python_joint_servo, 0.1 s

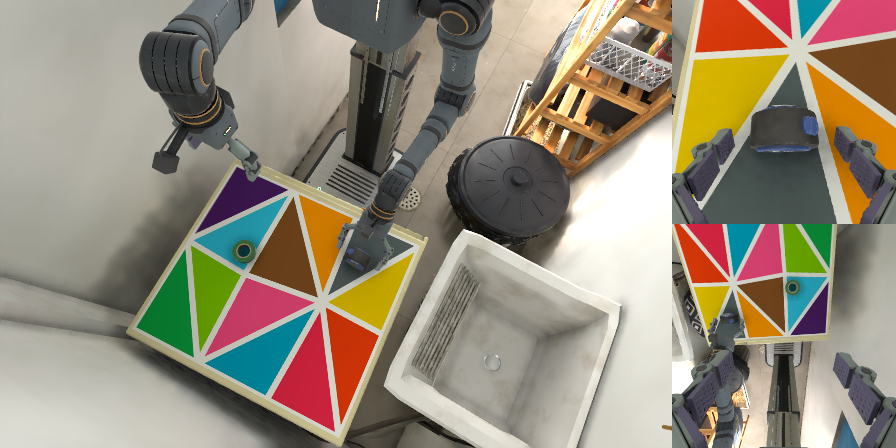R joints 112 -22 2 9 -113 24, 609 9 475, 0 0 -100, 0 -100 0, 106. L joints -11 10 110 8 -55 4, 525 252 30, 68 0 -74, 0 -100 1, 106. Torso joints 849. Camera 808 333 1090, -30 -16 -94, -51 86 1
right.servo_j([1.956, -0.379, 0.043, 0.148, -1.968, 0.411])
right.gripper.move(0.106)
left.servo_j([-0.199, 0.183, 1.916, 0.138, -0.964, 0.077])
left.gripper.move(0.106)
torso.move(0.849)

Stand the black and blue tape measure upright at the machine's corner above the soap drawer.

right.servo_j([1.957, -0.379, 0.042, 0.149, -1.968, 0.411])
left.servo_j([-0.180, 0.175, 1.884, 0.136, -0.952, 0.067])
left.gripper.move(0.066)
